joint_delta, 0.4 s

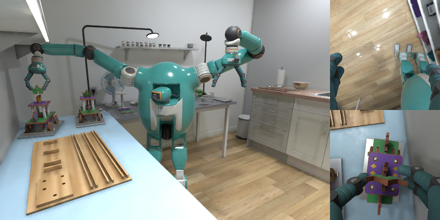R joints 67 135 -86 62 145 -83 5, 169 -753 260, 35 9 -93, 44 -89 8, 47, tips 0 -33 145, 12 27 146, -12 35 147. L joints 138 99 -99 121 -57 100 -41, 316 313 299, 0 0 -100, 0 -100 0, 126, tips 0 75 145, 12 -74 147, -12 -74 147. Torso joints 477. Base. Camera 1286 15 414, -97 -2 -25, -2 100 0

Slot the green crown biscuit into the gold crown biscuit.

R506503488512501515494485t500507499i500500500m500490499
